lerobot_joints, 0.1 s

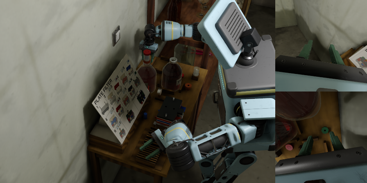R joints 52 64 -43 71 -102 85 -71, 453 -553 138, 4 11 -99, 94 -34 0, 50. L joints 93 29 -124 122 15 -112 -46, 450 220 190, 80 47 -38, 50 -86 0, 50. Torso joints 510. Base. Camera 447 1156 1544, 3 -71 -71, -100 -4 0
{"right_j1.pos": 52.4, "right_j2.pos": 64.3, "right_j3.pos": -42.6, "right_j4.pos": 71.3, "right_j5.pos": -102.4, "right_j6.pos": 84.9, "right_j7.pos": -71.2, "right_grip.pos": 46, "left_j1.pos": 92.7, "left_j2.pos": 28.7, "left_j3.pos": -123.9, "left_j4.pos": 121.8, "left_j5.pos": 14.9, "left_j6.pos": -112.1, "left_j7.pos": -45.8, "left_grip.pos": 46, "t1.pos": 510.4, "forward.pos": 0.0, "left.pos": 0.0, "turn_left.pos": 0.0}

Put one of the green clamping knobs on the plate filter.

{"right_j1.pos": 52.3, "right_j2.pos": 60.0, "right_j3.pos": -45.6, "right_j4.pos": 65.2, "right_j5.pos": -108.0, "right_j6.pos": 81.8, "right_j7.pos": -71.6, "right_grip.pos": 46, "left_j1.pos": 92.7, "left_j2.pos": 28.7, "left_j3.pos": -123.9, "left_j4.pos": 121.8, "left_j5.pos": 14.9, "left_j6.pos": -112.1, "left_j7.pos": -45.8, "left_grip.pos": 46, "t1.pos": 510.4, "forward.pos": -0.3, "left.pos": 0.0, "turn_left.pos": 0.0}
